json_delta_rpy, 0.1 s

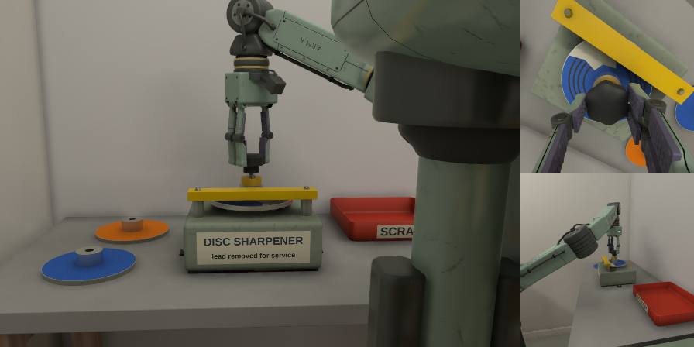R 710 250 189, 0 0 -100, -58 81 0, 47. Camera -129 240 304, 98 -1 -18, -1 -100 0

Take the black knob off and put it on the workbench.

{"arm": {"rotation": {"roll": 0.1, "pitch": 0.0, "yaw": 0.3}, "grip": 0.31}}
